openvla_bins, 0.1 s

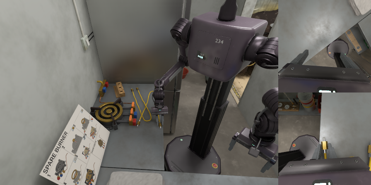R 147 220 1154, 6 98 20, -100 6 1, 23. L 419 255 635, 5 78 63, -65 -45 61, 110. Base. Camera 915, -5 -78 -62

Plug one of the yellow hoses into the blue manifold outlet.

128 128 128 128 128 128 1 128 128 128 128 128 128 255 128 128 128
